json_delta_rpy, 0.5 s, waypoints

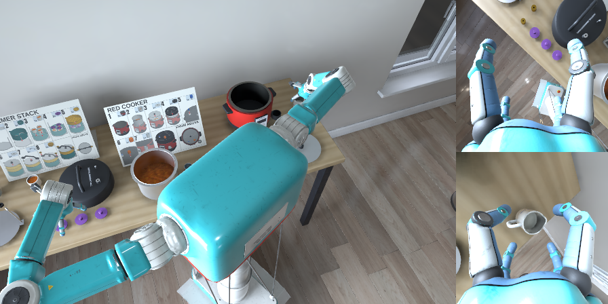R 293 -793 118, 43 -23 -87, -28 -95 11, 86, tips 0 -50 123, 50 0 123, 0 50 123, -50 0 123. L 424 406 326, 40 13 -91, 82 -49 29, 126, tips 0 73 123, 73 0 123, 0 -73 123, -73 0 123. Base. Camera -342 372 1356, 42 -42 -80, -71 -70 -1

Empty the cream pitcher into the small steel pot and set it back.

{"right": {"position": {"x": 3.0, "y": -7.2, "z": -7.9}, "rotation": {"roll": 0.0, "pitch": 0.1, "yaw": 2.0}, "thumb": {"thumb_x": 0.0, "thumb_y": -0.1, "thumb_z": 0.0}, "index": {"index_x": -0.3, "index_y": 0.0, "index_z": -0.8}, "middle": {"middle_x": 0.0, "middle_y": 0.7, "middle_z": 0.2}, "ring": {"ring_x": 0.1, "ring_y": 0.0, "ring_z": -0.8}}, "left": {"position": {"x": -0.5, "y": 0.6, "z": 0.5}}, "base": {"forward": 0.0, "left": 0.0, "turn_left": -0.1}}
